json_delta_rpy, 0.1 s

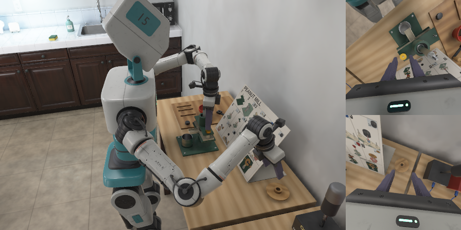R 573 -333 181, 39 16 -91, 36 -93 0, 60. L 387 -10 173, 0 1 -100, 30 95 1, 42. Base. Camera 171 -1033 924, 4 83 -56, 100 -7 -3

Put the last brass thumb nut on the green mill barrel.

{"left": {"position": {"x": 0.5, "y": 0.2, "z": 22.9}, "rotation": {"roll": 0.0, "pitch": 0.0, "yaw": 6.2}}}
